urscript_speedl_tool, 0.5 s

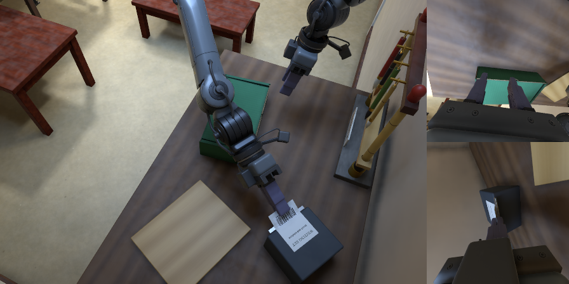R 148 671 262, 51 47 -72, -27 88 39, 0. L 195 632 592, -25 96 -11, -26 -17 -95, 44. Base. Camera 760, 0 84 54, 100 0 0

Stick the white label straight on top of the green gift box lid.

speedl(in_tool([-0.001, -0.046, -0.035, 0.00, 0.00, 0.00]), a=5) # right
rq_move(255) # right
speedl(in_tool([0.000, 0.000, 0.000, 0.00, 0.00, 0.00]), a=5) # left
rq_move(134) # left
set_base([0.000, 0.000, 0.000])
